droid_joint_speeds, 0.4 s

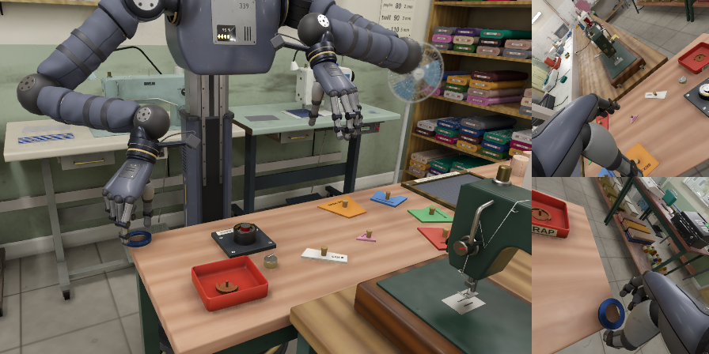R joints 4 50 -35 118 5 -86 88, 428 -331 26, 1 0 -100, 74 -68 1, 40, tips 15 8 124, 15 85 126, 6 43 75, -10 40 66, -22 39 59. L joints 66 34 -75 126 37 -98 81, 465 76 213, 0 0 -100, -100 0 0, 96, tips 15 12 123, 21 -106 124, 4 -106 125, -13 -107 122, -28 -104 102. Torso joints 752. Camera 1187 -439 434, -83 43 -36, 44 90 4

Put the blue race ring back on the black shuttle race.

[-0.02, -0.03, -0.02, -0.06, -0.04, 0.06, 0.02, 0.57, 0.000, 0.000, 0.000, 0.000, 0.000, 0.000, 0.000, 0.000, 0.000, 0.000, 0.000, 0.000, 0.000, 0.000, 0.000, 0.00, 0.00, 0.00, 0.00, 0.00, 0.00, 0.00, 0.00, 0.000, 0.000, 0.000, 0.000, 0.000, 0.000, 0.000, 0.000, 0.000, 0.000, 0.000, 0.000, 0.000, 0.000, 0.000, 0.000]
